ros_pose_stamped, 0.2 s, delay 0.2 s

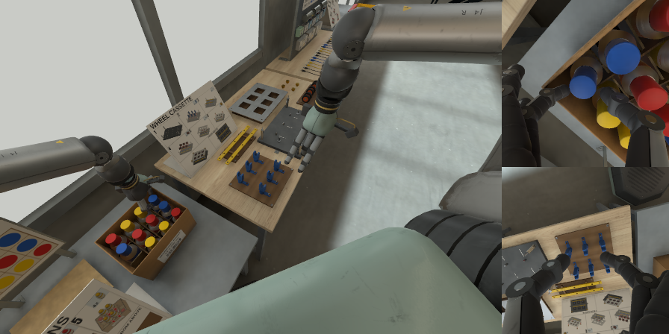R 444 -338 375, 0 0 -100, -50 87 0, 37, tips 0 -28 145, 23 102 129, 0 26 147, -23 100 132. L 580 221 154, 12 -1 -99, -99 8 -12, 37, tips 0 28 145, 23 -78 145, 0 -27 146, -23 -78 145. Base. Camera 126 -26 803, 57 -21 -79, -34 -94 0
right_pose: {position: {x: 0.4438, y: -0.3383, z: 0.3747}, orientation: {x: -0.259, y: 0.966, z: 0.001, w: 0.000}}
right_gripper: {position: 0.0368}
right_thumb: {thumb_x: 0.0000, thumb_y: -0.0284, thumb_z: 0.1451}
right_index: {index_x: 0.0230, index_y: 0.1023, index_z: 0.1292}
right_middle: {middle_x: 0.0000, middle_y: 0.0261, middle_z: 0.1465}
right_ring: {ring_x: -0.0230, ring_y: 0.0999, ring_z: 0.1316}
left_pose: {position: {x: 0.5799, y: 0.2207, z: 0.1543}, orientation: {x: -0.676, y: 0.734, z: -0.047, w: 0.040}}
left_gripper: {position: 0.0373}
left_thumb: {thumb_x: 0.0000, thumb_y: 0.0279, thumb_z: 0.1448}
left_index: {index_x: 0.0230, index_y: -0.0785, index_z: 0.1449}
left_middle: {middle_x: 0.0000, middle_y: -0.0270, middle_z: 0.1463}
left_ring: {ring_x: -0.0230, ring_y: -0.0783, ring_z: 0.1447}
base: {forward: 0.0000, left: 0.0000, turn_left: 0.000}

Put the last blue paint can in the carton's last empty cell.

right_pose: {position: {x: 0.4437, y: -0.3384, z: 0.3749}, orientation: {x: -0.259, y: 0.966, z: 0.001, w: 0.000}}
right_thumb: {thumb_x: 0.0000, thumb_y: -0.0281, thumb_z: 0.1451}
right_index: {index_x: 0.0230, index_y: 0.1027, index_z: 0.1287}
right_middle: {middle_x: 0.0000, middle_y: 0.0265, middle_z: 0.1464}
right_ring: {ring_x: -0.0230, ring_y: 0.1033, ring_z: 0.1282}
left_pose: {position: {x: 0.5679, y: 0.2504, z: 0.2145}, orientation: {x: -0.523, y: 0.850, z: -0.053, w: 0.031}}
left_gripper: {position: 0.0462}
left_thumb: {thumb_x: 0.0000, thumb_y: 0.0327, thumb_z: 0.1447}
left_index: {index_x: 0.0230, index_y: -0.0999, index_z: 0.1309}
left_middle: {middle_x: 0.0000, middle_y: -0.0309, middle_z: 0.1463}
left_ring: {ring_x: -0.0230, ring_y: -0.1006, ring_z: 0.1304}
base: {forward: 0.0001, left: 0.0000, turn_left: 0.000}
